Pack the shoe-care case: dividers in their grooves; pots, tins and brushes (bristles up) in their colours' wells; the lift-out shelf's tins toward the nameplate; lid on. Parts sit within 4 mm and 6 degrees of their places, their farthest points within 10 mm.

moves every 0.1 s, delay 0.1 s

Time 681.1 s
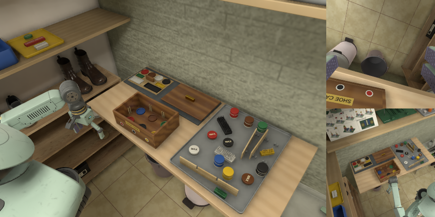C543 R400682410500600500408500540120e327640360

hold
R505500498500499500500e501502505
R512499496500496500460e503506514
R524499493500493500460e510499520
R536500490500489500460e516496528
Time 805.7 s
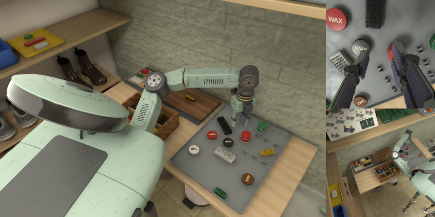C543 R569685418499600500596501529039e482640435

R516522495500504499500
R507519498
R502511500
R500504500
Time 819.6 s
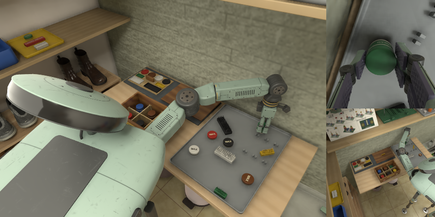C543 R601705428500600500470500404042e511654422

hold
hold
hold
hold
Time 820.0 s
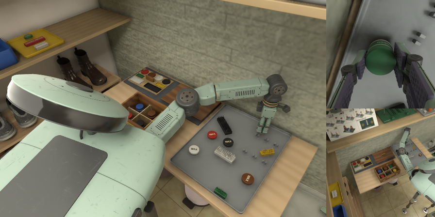C543 R601705428500600500470500404041e511654422

R500496500
R500491500
R500485500
R498482500500499500500
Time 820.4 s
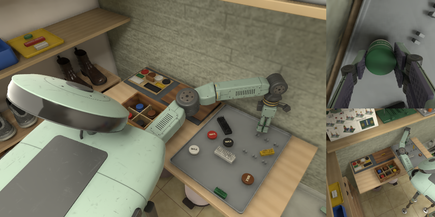C543 R601703429500600500470500404041e511653422

R486476501500496500500
R472472503500492501500
R458474506500488500500
R450481507500486500500
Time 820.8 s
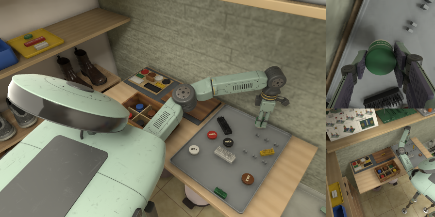C543 R595693429500600500476500403041e506647424

R445486508499485501500
R445488507499484501500
R444489507499483501500
R444490507499484501500e449499517
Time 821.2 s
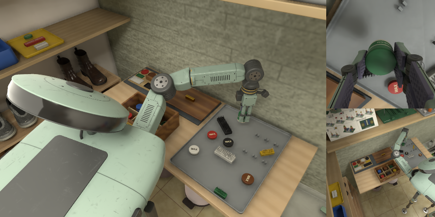C543 R573686432501600501498501400041e483640434

R444490507499484501500e449502514
R445491508499484501500e448498508
R444490508500484501500
R444490507500484501500
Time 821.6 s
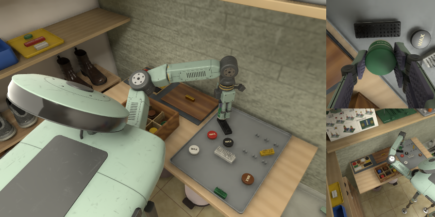C543 R550682435501600500521500402041e460638440

R444490507499484501500
R445490507499484501500
R444490507499484501500
R443490507500484501500
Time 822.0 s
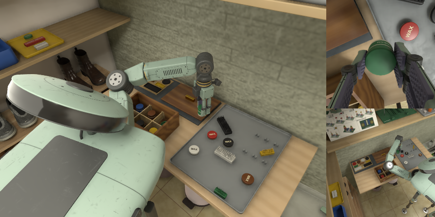C543 R526678438500600500543500410041e437635437

R445490507500484500500
R445490508499484500500
R445490508499484501500
R446493507499484501500
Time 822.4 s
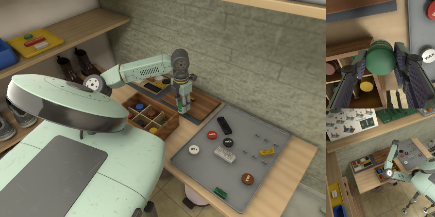C543 R503674441501600501563500422041e415634429

R457505505500488501500
R469516504500492501500
R484518503500495501500
R494513501
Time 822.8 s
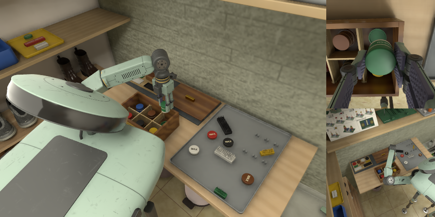C543 R484675443500600500576500435041e400637421

R499507500
hold
hold
hold
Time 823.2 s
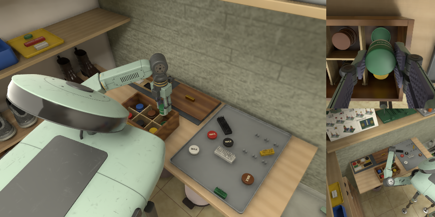C543 R483679443499600500577501436041e398639420

R500507500
R500517500500500499500
R500528500
R501535500
